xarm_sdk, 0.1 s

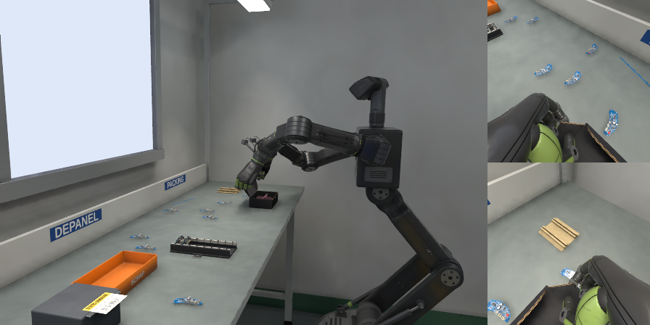R 587 -59 87, 31 47 -83, 36 -86 -36, 0, tips 17 37 106, 19 52 108, 7 45 63, -10 43 56, -22 42 51. L 592 115 89, 28 -49 -82, -41 -84 36, 0, tips 17 -36 106, 19 -52 108, 7 -45 63, -10 -43 56, -22 -42 51. Base. Camera 170 1749 444, 24 -96 -14, -97 -25 1
right.set_servo_cartesian([587.3, -59.3, 87.2, -156.3, -25.7, 11.9])
right.set_gripper_position(0)
right.move_thumb(17.1, 36.8, 105.8)
right.move_index(19.1, 52.4, 108.5)
right.move_middle(6.7, 44.8, 62.9)
right.move_ring(-9.9, 43.3, 55.7)
right.move_little(-21.9, 42.0, 50.7)
left.set_servo_cartesian([591.6, 114.9, 89.4, 156.5, -26.1, -15.4])
left.set_gripper_position(0)
left.move_thumb(17.3, -36.1, 105.6)
left.move_index(19.3, -52.0, 108.2)
left.move_middle(6.6, -44.7, 62.7)
left.move_ring(-9.9, -43.0, 55.9)
left.move_little(-21.8, -41.8, 51.1)
base.move(0.0, 0.0, 0.0)

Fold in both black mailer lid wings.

right.set_servo_cartesian([587.1, -58.4, 86.5, -156.2, -25.4, 12.1])
right.set_gripper_position(125)
right.move_thumb(16.6, 24.6, 106.4)
right.move_index(17.0, 67.9, 107.4)
right.move_middle(6.7, 44.3, 66.9)
right.move_ring(-9.9, 40.8, 58.7)
right.move_little(-21.4, 40.0, 52.7)
left.set_servo_cartesian([591.1, 114.0, 89.1, 156.5, -25.9, -15.5])
left.set_gripper_position(112)
left.move_thumb(17.3, -25.9, 106.1)
left.move_index(17.2, -68.1, 107.6)
left.move_middle(6.6, -44.2, 66.7)
left.move_ring(-9.9, -41.0, 58.4)
left.move_little(-21.8, -41.3, 53.1)
base.move(0.1, 0.0, 0.0)
